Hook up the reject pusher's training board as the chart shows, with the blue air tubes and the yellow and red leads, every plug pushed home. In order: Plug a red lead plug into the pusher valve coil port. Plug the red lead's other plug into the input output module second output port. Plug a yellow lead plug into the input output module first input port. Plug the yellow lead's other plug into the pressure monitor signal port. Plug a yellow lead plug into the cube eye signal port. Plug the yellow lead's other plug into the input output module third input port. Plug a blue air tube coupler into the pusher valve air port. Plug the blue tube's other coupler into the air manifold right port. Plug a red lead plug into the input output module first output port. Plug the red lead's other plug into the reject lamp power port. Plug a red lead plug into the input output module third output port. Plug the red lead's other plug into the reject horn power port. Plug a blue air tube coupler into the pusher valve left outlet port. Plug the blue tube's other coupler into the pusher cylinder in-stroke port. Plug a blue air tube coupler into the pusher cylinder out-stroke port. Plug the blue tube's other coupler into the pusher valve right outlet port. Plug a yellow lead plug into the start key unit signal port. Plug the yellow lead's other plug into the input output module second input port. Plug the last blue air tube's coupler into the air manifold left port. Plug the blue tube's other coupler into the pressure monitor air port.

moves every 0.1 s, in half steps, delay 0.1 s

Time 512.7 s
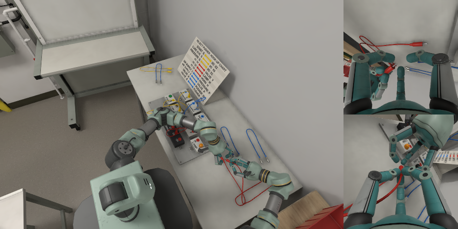C555 R581736336433548557555481581003t500491644i509505644m492504644e573708250 L571745346545584469458550576028t500522632i519489632m481489632e485715396

R584480455483506481500 L490472512533548501500
R579492464475508474500 L500464502543566501500
R569502476473510470500 L510462496547576502500
R558510484472512468500t500513493i481490487m519493488 L515462491547582502500
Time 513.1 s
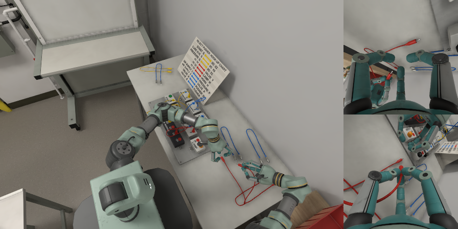C555 R595734329440560554556483581003t500491644i509505644m492505644e576698251 L569742348537589474482535592028t500522632i519489632m481489632e487708399

R553514489472512466500 L516464489545584504500
R547516492472512466500t500512493m518494488 L518464487544586507500
R542518497472512466500i482491488m517494489 L518464487540588509500
R538520500472514468500t500511493 L520464486536588510500
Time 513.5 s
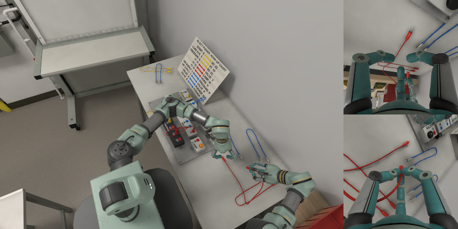C555 R605738328456577546559486580003t500492644i509505644m492505644e576691254 L572737347524596483528510596028t500522632i519489632m481489632e498693397

R536522500474514468500t500511494m517494490 L520466484533588513500
R535522500474514468500t500510494i483491489 L522468484529588515500
R529522501476512468500 L520470484525582516500
R525520502479510471500 L518474487521574515500
